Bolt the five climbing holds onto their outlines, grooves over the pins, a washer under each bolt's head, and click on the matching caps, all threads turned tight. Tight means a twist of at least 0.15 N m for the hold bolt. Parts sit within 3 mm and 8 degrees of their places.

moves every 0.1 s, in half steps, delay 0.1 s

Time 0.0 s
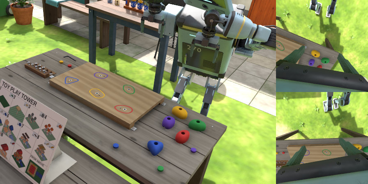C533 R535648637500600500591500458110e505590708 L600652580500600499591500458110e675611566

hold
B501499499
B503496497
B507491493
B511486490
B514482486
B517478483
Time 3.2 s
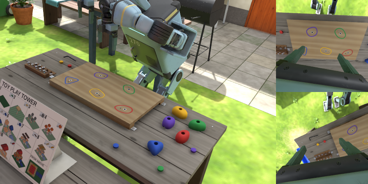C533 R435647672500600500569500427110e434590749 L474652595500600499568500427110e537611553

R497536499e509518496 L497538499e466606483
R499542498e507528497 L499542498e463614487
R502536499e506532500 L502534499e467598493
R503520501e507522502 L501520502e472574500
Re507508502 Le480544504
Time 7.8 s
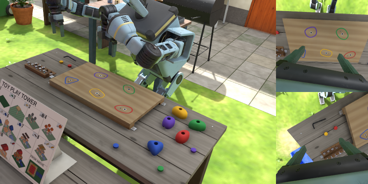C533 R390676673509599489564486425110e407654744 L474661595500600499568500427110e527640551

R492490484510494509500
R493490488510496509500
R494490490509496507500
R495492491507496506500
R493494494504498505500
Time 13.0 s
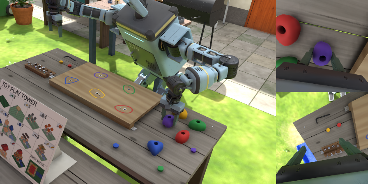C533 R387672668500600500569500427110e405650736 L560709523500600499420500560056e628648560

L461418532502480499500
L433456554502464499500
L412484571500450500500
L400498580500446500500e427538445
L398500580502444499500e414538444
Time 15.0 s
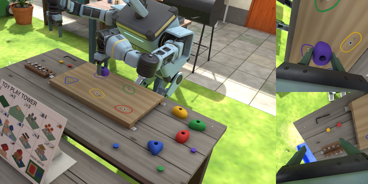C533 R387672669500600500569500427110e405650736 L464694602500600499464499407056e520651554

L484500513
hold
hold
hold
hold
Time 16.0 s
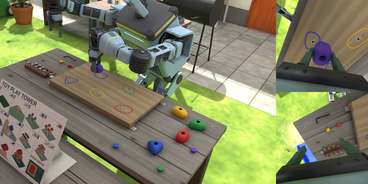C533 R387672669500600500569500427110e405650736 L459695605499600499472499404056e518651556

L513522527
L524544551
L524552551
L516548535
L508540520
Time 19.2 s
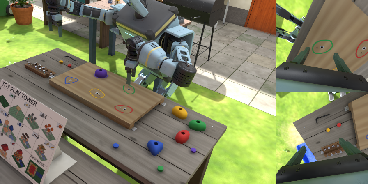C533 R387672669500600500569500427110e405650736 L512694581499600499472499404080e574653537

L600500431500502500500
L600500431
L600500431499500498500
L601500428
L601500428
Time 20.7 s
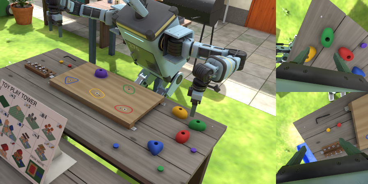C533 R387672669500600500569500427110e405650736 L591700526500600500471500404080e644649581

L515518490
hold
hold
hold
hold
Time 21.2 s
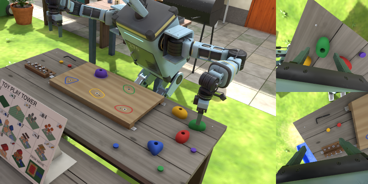C533 R387672669500600500569500427110e405650736 L597706522501600500470500404080e645649582

L497526499500498500500
L497552497
L497558499500498500500
L500546500
L500526500
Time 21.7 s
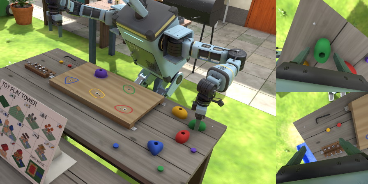C533 R387672669500600500569500427110e405650736 L596717521501600500472500404080e644649581

L500508500498500501465
hold
L500500500500500500500
L500500500
hold
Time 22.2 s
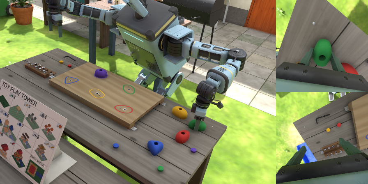C533 R387672669500600500569500427110e405650736 L596718521500600499472499404054e644649581

hold
L500492500
L500450500e501506504
L496408501e505506509
L488394507500504500500
L474410516500508500500
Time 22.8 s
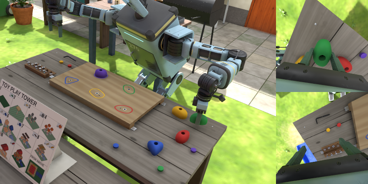C533 R387672669500600500569500427110e405650736 L596705522500600499471499404054e645650582

L446444532500516500500
L422474548500524500500
L407492558502528499500e480506465
L399498561502530499500e474508454
L397500561501532502500e461510444
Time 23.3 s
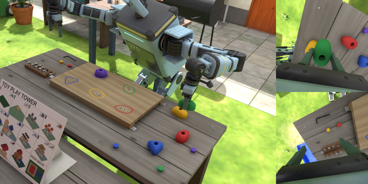C533 R387673669500600500569500427110e405650736 L575695535501600499451500413054e640650574

L397500561501532502500
L399500561501530502500
L399500561502530499500
L399500561502532499500
R500500500 L399500561501532502500
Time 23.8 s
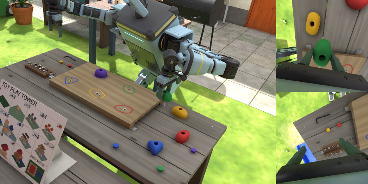C533 R387672669500600500569500427110e405650736 L550695550501600499430500428054e628651560

L399500561501530502500
L399498561500530500500e381504432
L397498561500532500500
L397498561501532502500
L399502561501530502500
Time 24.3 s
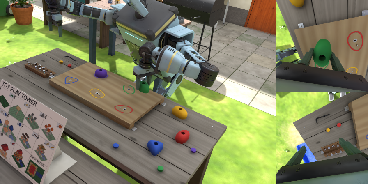C533 R387672669500600500569500427110e405650736 L520694568500600499411500454054e591654539

L399500561500530500500e361500479
L399498561500532500500
L404498557501530502500
L441498536501518502500
L480500514
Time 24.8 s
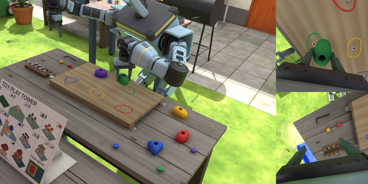C533 R387673669500600500568500427110e405650736 L496694582500600499402500478054e558654538

hold
hold
L501498497
hold
L515512501
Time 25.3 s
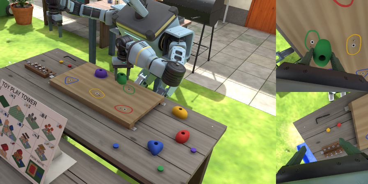C533 R387672669500600500569500427110e405650736 L496694582500600499402499478054e558654538

L543534505
L557548508
L549550505
L529544504
L512536504
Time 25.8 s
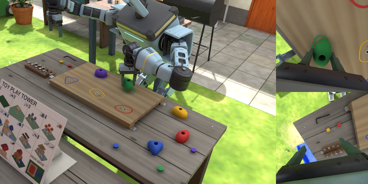C533 R387672669500600500569500427110e405650736 L507706583499600499403499478054e568660537

L503522501
L502510499
hold
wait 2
L500500500
L502498499
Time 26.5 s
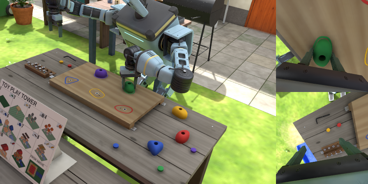C533 R387672669500600500569500427110e405650736 L508708584499600499403499478054e569662537

hold
L500500500500500500521
hold
hold
hold
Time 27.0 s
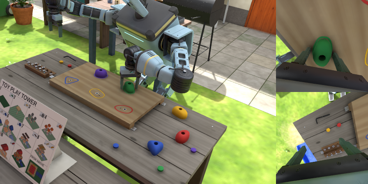C533 R387672669500600500569500427110e405650736 L508708584499600499403499478075e569662537

L500492500
L500460500e497472497
L502428495500496500503e497456499
L520432473499480498500e532460498
L540456448500460500500
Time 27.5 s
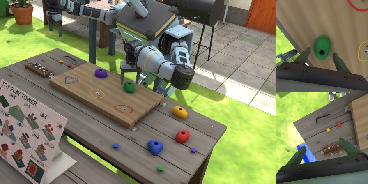C533 R387672669500600500568500427110e405650736 L509697581500600499404499472078e571655537

L560482423500440500500
L570494409500430500500
L574500404502426499500
L574500403500424500500
L574500403499424498500
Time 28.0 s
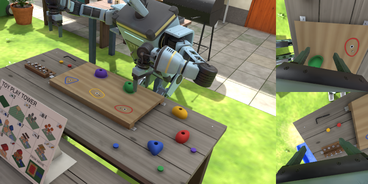C533 R387672669500600500569500427110e405650736 L525694560500600500433500425078e596653541

L574500403499424498500
L574500403499424498500
L574502403498426501500
L574500403498426501500
L574500404499424498500
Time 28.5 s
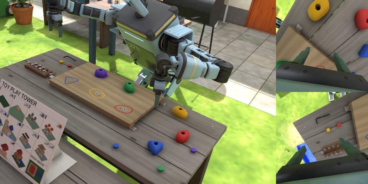C533 R387672669500600500569500427110e405650736 L547694532500600500505500400078e620652553

L574500403499424498500
L574502403500428500500
L571512408500436500500
L567526412497448499500
L559550419497468499500
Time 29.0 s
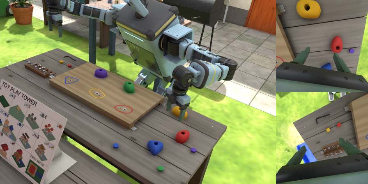C533 R387672669500600500569500427110e405650736 L567697506500600500563500422078e625651557

L550564431500486500500
L531546458
L509518484497500499500
L497502499497502499500
hold
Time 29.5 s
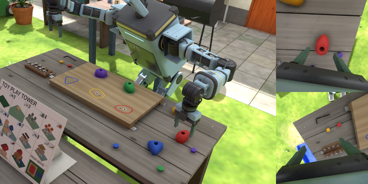C533 R387672669500600500569500427110e405650736 L574706497500600500568500427078e624652556

L498506501
L498528501
L498550501
L498554501
L500546500
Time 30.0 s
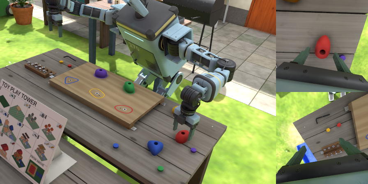C533 R387672669500600500569500427110e405650736 L573714497501600500567499426078e623653555

L500526500
L500508500500500500466
L500500500
hold
hold
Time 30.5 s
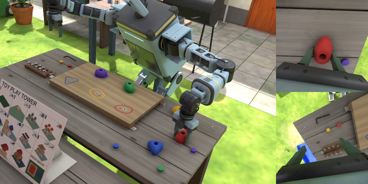C533 R387672669500600500569500427110e405650736 L574718497501600500567499426053e623653555

L500492500
L500446500
L496398501500498500500
L485388510500484500500
L469410519500466500500
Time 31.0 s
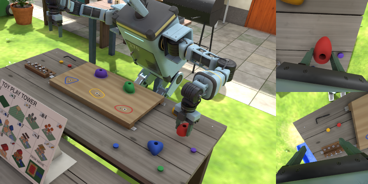C533 R387672669500600500569500427110e405650736 L572701498500600500571499429052e623652555

L447450529500444500500
L430482540500426500500
L421496546500418500500
L421498546501416502500
L422500543501414502500
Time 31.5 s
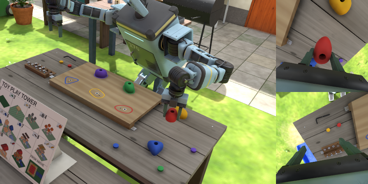C533 R387672669500600500569500427110e405650736 L557694507501600499598499479052e619653552

L421502546503412501500e459506473
L419500546503412501500e456506474
L419498546500412500500e451508474
L419500546500412500500e449508475
L419500546500412500500
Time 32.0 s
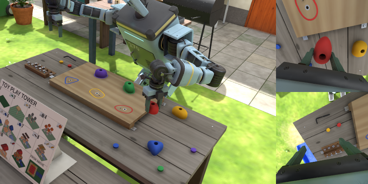C533 R387672669500600500569500427110e405650736 L533694520500600499578500562052e605655544

L419498546500410500500
L422498543500414500500
L449500529501444502500
hold
hold
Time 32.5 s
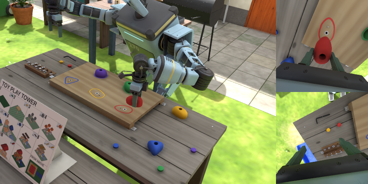C533 R387672669500600500569500427110e405650736 L518694529500600500532500595052e592658540

hold
hold
hold
L477514511500498500500
L454530520
L447540523497498499500
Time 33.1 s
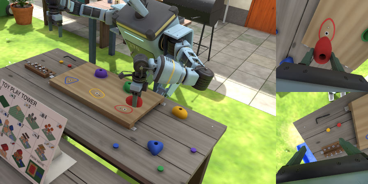C533 R387672669500600500569500427110e405650736 L516695530500600500531500595052e591658540

L452538521498498501500e461512494
L468536517e475510497
L480532510e487508499
L491528504e494510500
L498520501
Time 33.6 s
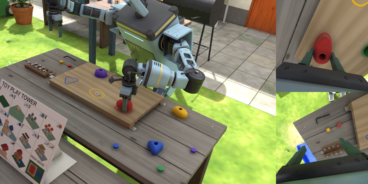C533 R387672669500600500569500427110e405650736 L506706535500600499530501595052e582662538

L502512499
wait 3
L502502499
L502500499
hold
L500500500500500500521
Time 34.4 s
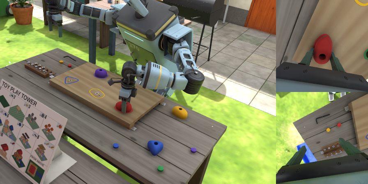C533 R387672669500600500569500427110e405650736 L506708535500600499530501595052e582663538

L500500500
hold
hold
L500492500
L500460500
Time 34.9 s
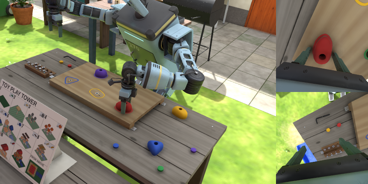C533 R387672669500600500569500427110e405650736 L506708535500600499530501595073e582663538

L502428495500498500517
L519432471
L536456443500496500500
L551482416500492500500
L560494401499492498500
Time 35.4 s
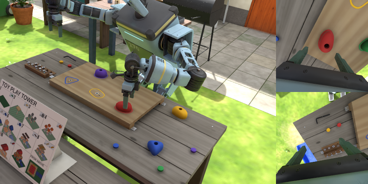C533 R387672669500600500569500427110e405650736 L511695527500600499528501596090e586658539

L565500397499492498500e533488507
L564500395500492500500
L564500395500492500500
L563504398500492500500
L560512401497492499500
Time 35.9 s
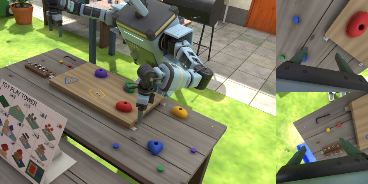C533 R387672669500600500569500427110e405650736 L526694501500600500521500598090e591656540

L557526405497494499500
L551550411
L546566424e476510494
L528548455
L509516484
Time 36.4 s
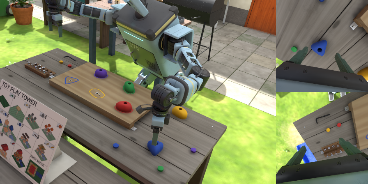C533 R387672669500600500569500427110e405650736 L541704478501600500517499599090e587658539

hold
hold
L496528500500498500500
L496554500
L496560501
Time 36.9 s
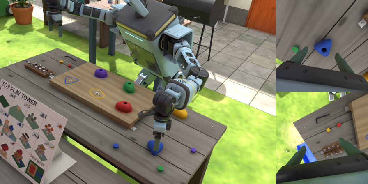C533 R387672669500600500569500427110e405650736 L542710475501600500516500599090e586660539

L498546501
L500526500
L500508500500500500466
hold
hold
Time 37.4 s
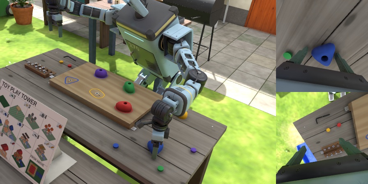C533 R387672669500600500569500427110e405650736 L542718475501600500516500599084e586663539

hold
hold
hold
L500490500
L500446500
L496398501500502500500
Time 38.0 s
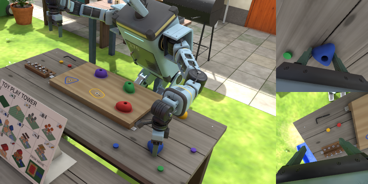C533 R387672669500600500569500427110e405650736 L542716476501600500516500599065e586661539

L487388516500516500500
L473410534500534500500e506464500
L452448559500562500500
L432480584500588500500
L422498597502602499500
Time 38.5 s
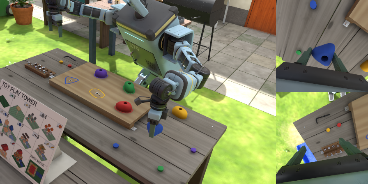C533 R387672669500600500569500427110e405650736 L534694485500600499549501587065e588655539

L419500600502604499500
L417500601502604499500
L420500602502606499500e470500495
L420502602503606501500e466498494
L419500600503604501500
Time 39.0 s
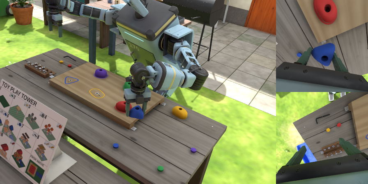C533 R387672669500600500569500427110e405650736 L515694509501600499598499519065e584657538

L419500600500604500500
L418498598500604500500
L421500600502604499500e431502499
L421500600502606499500e422498503
L420498598501604502500e417498507
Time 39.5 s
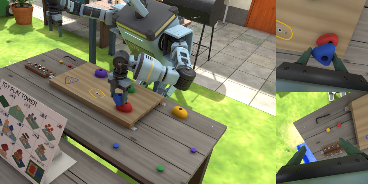C533 R387672669500600500568500427110e405650736 L491694538500600499564499423065e564657537

L421500600500604500500e413504513
L421500600500604500500e410488518
L419500600500604500500e406474524
L421498600500604500500e405478531
L421498600500606500500e404490540
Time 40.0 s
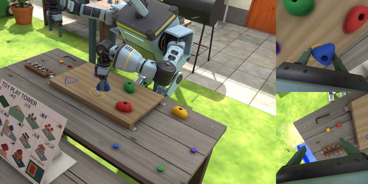C533 R387673669500600500569500427110e405650736 L470695565500600499472499404065e539654543

L420498598501606502500e403494549
L418500598501604502500e404496557
L420500598501604502500e405494565
L427498593500598500500e417492567
L454498559500562500500
